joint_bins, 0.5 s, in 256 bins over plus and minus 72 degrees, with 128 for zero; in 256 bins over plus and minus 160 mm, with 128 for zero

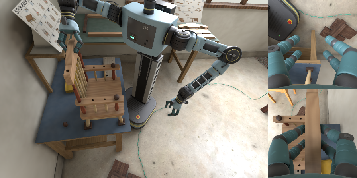R joints 120 64 -96 116 -78 63 -79, 501 -151 1188, 48 43 -77, 69 -72 2, 19, tips 19 -17 130, 19 18 131, -19 18 131, -19 -18 130. L joints 86 110 -146 124 -128 32 73, 197 380 744, 15 -15 -98, 71 71 0, 50, tips 19 33 131, 19 -33 131, -19 -33 131, -19 33 131. Torso joints 725. Base. Camera 807 381 1595, -56 -30 -77, -56 82 9

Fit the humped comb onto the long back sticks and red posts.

125 131 120 134 121 119 131 11 128 128 128 128 128 128 128 128 128 128 128 128 128 128 128 128 128 128 128 113 128 128 128 128 128 128 128 128 128 128 128 128 128 128 128 128
